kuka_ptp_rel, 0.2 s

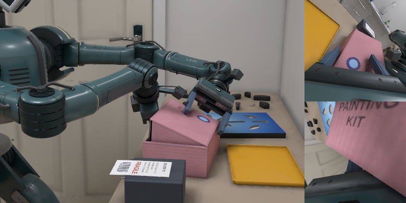R joints 83 18 -81 92 -80 61 47, 436 109 63, -8 64 -77, 37 -70 -62, 0. L joints 86 31 -92 59 -26 65 -49, 591 63 95, -4 -91 -42, -83 -20 51, 93. Torso joints 249. Base. Camera 810 -1018 411, -31 92 -24, 95 32 0

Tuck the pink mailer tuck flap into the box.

R: PTP_REL {A1 -0.02, A2 0.07, A3 -0.02, A4 0.17, A5 -0.06, A6 -0.05, A7 0.10}
R: GRIP(1.6)
L: PTP_REL {A1 -0.09, A2 -0.03, A3 0.01, A4 -0.03, A5 -0.08, A6 0.02, A7 -0.22}
L: GRIP(92.4)
